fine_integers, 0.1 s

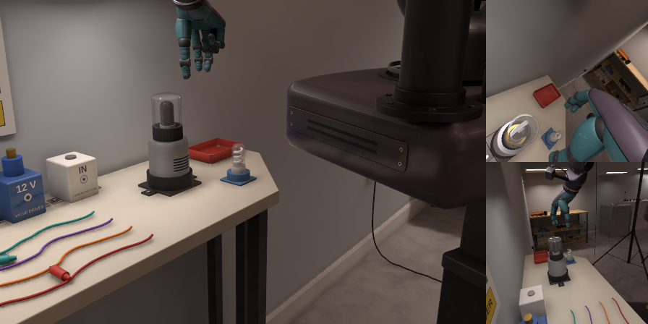R 554 92 237, 0 0 -100, 71 -71 0, 78, tips 15 0 124, 23 94 126, 6 94 125, -10 40 66, -22 39 60. Camera -376 526 386, 82 -48 -31, -50 -86 0
55373,9199,23716,28992,12025,-49,7834,1497,38,12446,2346,9358,12572,599,9385,12536,-966,4023,6634,-2159,3911,5967

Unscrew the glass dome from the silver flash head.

57228,13455,23973,29582,10484,-75,7854,1508,-34,12426,2343,9293,12563,679,9421,12534,-986,4023,6563,-2146,3917,5963
